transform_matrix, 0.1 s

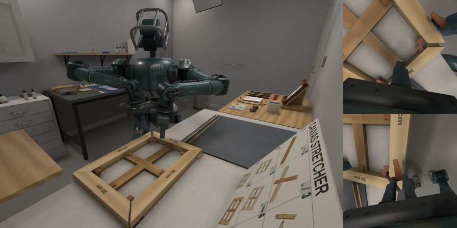R 401 19 75, 12 21 -97, -18 -96 -23, 18. L 485 137 83, -13 -11 -99, -99 -5 13, 0. Base. Camera 1107 255 422, -93 -12 -35, -12 99 0
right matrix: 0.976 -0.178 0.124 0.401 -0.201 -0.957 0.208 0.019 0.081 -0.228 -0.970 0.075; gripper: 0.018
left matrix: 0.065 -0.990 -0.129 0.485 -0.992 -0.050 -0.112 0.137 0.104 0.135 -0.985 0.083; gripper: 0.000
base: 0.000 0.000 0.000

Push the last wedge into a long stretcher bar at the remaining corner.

right matrix: 0.992 0.042 0.119 0.410 0.021 -0.985 0.174 0.042 0.124 -0.170 -0.978 0.081; gripper: 0.000
left matrix: 0.107 -0.984 -0.140 0.488 -0.989 -0.091 -0.118 0.141 0.103 0.151 -0.983 0.084
